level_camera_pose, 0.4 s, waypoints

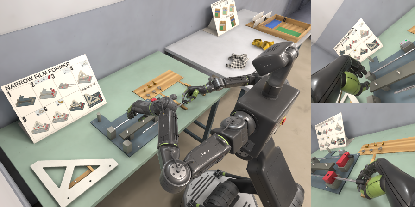R 224 924 1065, -56 57 -60, -73 0 68, 9, tips 15 33 124, 23 59 125, 5 57 125, -10 43 56, -22 42 51. L -52 793 785, -29 95 9, 77 28 -57, 18, tips 15 -31 125, 21 -64 126, 3 -64 125, -13 -64 121, -28 -66 110. Base. Camera 980, 3 67 75, 100 -5 0
R556731516444557440427500568009t500500500i500500500m500500500r500500500l500500500 L487698446471595509577528443018t500500500i500500500m500500500r500500500l500500500 B500500500

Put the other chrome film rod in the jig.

R548731507444557440427500568000t502526489i497483493m500490495r500499500l501499501 L472696425465594506577532445018l501500500
